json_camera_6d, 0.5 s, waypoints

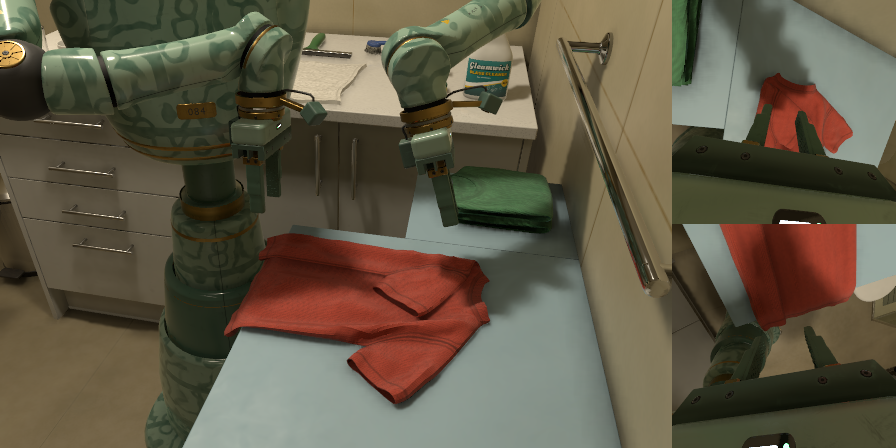R -103 -41 841, 0 91 41, -26 40 -88, 55. L 158 -16 800, 27 93 26, -20 32 -93, 34. Base. Camera 539, 0 -83 -56
{"right": {"position": [-0.103, -0.041, 0.841], "rotation": [0.966, 0.109, -0.233, -0.257, 0.396, -0.882], "gripper": 0.055}, "left": {"position": [0.158, -0.016, 0.800], "rotation": [0.943, -0.195, -0.270, -0.200, 0.318, -0.927], "gripper": 0.034}, "base": [0.000, 0.000, 0.000]}

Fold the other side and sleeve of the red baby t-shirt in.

{"right": {"position": [-0.136, 0.005, 0.795], "rotation": [0.760, 0.072, -0.646, -0.518, 0.668, -0.534], "gripper": 0.055}, "left": {"position": [0.131, 0.027, 0.741], "rotation": [0.945, -0.154, -0.287, -0.204, 0.407, -0.891], "gripper": 0.034}, "base": [0.000, 0.000, 0.000]}
